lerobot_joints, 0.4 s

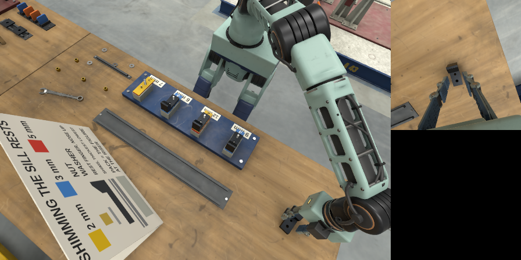R joints -30 66 32 51 -31 70 -113, 525 453 42, 1 0 -100, 19 98 0, 41. Torso joints 381. Base. Camera 752 194 689, -43 -20 -88, -55 83 8
{"j1.pos": -29.8, "j2.pos": 66.0, "j3.pos": 31.5, "j4.pos": 50.8, "j5.pos": -31.0, "j6.pos": 69.6, "j7.pos": -113.3, "grip.pos": 30, "t1.pos": 380.9, "forward.pos": 0.0, "left.pos": 0.0, "turn_left.pos": 0.0}

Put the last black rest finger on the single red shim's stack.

{"j1.pos": -29.9, "j2.pos": 67.1, "j3.pos": 31.2, "j4.pos": 51.2, "j5.pos": -31.3, "j6.pos": 68.0, "j7.pos": -113.1, "grip.pos": 30, "t1.pos": 381.0, "forward.pos": 0.0, "left.pos": 0.0, "turn_left.pos": 0.0}
